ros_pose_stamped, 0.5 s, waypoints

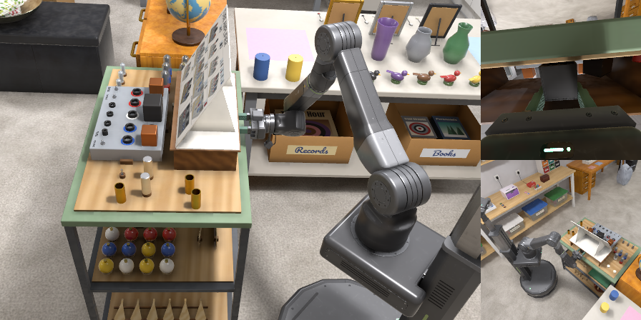R 661 -12 68, 71 70 0, -70 71 0, 56. Base. Camera -156 945 1068, 45 -58 -68, -74 -67 7
pose: {position: {x: 0.6614, y: -0.0125, z: 0.0680}, orientation: {x: -0.269, y: 0.656, z: 0.266, w: 0.654}}
gripper: {position: 0.0558}
base: {forward: 0.0000, left: 0.0000, turn_left: 0.000}

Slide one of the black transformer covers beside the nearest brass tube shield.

pose: {position: {x: 0.5771, y: -0.0528, z: 0.0683}, orientation: {x: -0.269, y: 0.655, z: 0.266, w: 0.654}}
gripper: {position: 0.0421}
base: {forward: 0.0000, left: -0.0001, turn_left: 0.000}
